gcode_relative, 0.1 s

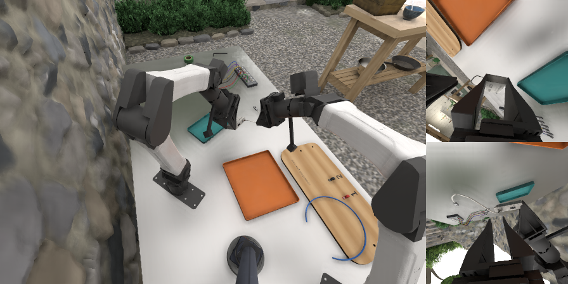R 389 159 132, 14 77 -62, -97 24 9, 24. L 330 255 99, 39 -40 -83, -2 90 -45, 39. Camera -99 42 637, 50 34 -80, 56 -83 0

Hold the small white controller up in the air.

T1 G91 G1 X0.0 Y6.2 Z0.1 A0.7 B-0.4 C1.2 S23.5
T2 G91 G1 X-2.7 Y0.7 Z-1.5 A-0.1 B-1.1 C-1.1 S29.2
